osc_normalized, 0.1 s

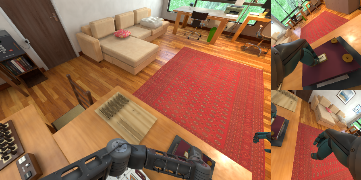R 601 -542 226, 0 -1 -100, 71 70 -1, 33, tips 15 23 124, 24 71 125, 6 71 125, -10 40 66. L 455 -255 75, 0 -2 -100, -97 23 -1, 0, tips 15 -38 125, 17 -49 125, 7 -44 66, -10 -42 58. Base. Camera 233 28 818, 62 24 -75, 36 -93 0

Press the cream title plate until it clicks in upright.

[0.000, 0.000, 0.000, 0.000, 0.000, 0.000, 0.32, 0.000, 0.000, 0.000, 0.000, 0.000, 0.000, 0.000, 0.000, 0.000, 0.000, 0.000, 0.000, 0.001, -0.001, 0.023, 0.000, 0.000, 0.000, 1.00, 0.000, 0.000, 0.000, 0.000, 0.000, 0.000, 0.000, 0.000, 0.000, 0.000, 0.000, 0.000, 0.000, 0.000, 0.000]
